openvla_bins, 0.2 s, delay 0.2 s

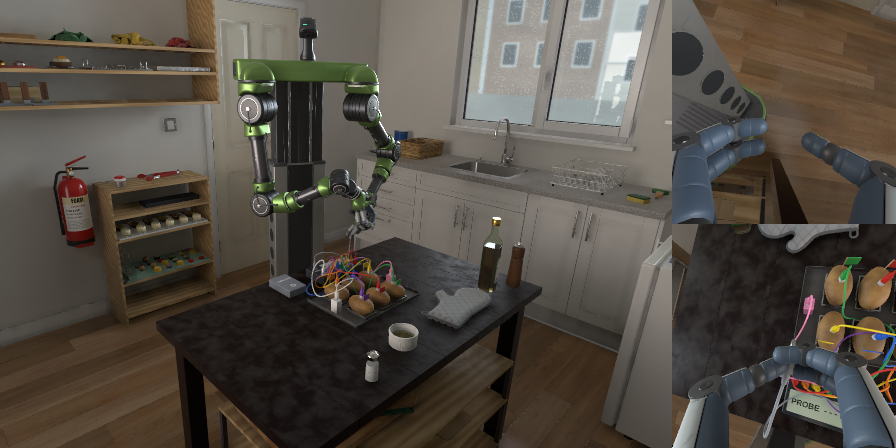R 144 14 1777, 42 89 16, -51 38 -77, 0, tips 0 -5 127, 12 -1 126, -12 14 131. L 90 59 2286, -36 67 65, 65 -32 69, 34, tips 0 26 129, 12 -25 131, -12 -25 130. Base. Camera 1549, 2 -95 -32

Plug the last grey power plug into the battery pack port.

106 126 115 147 145 141 0 128 128 128 128 128 128 128 128 128 128 128 128 128 128 128 68 128 128 128 128 128 128 128 128 128 128 128 128
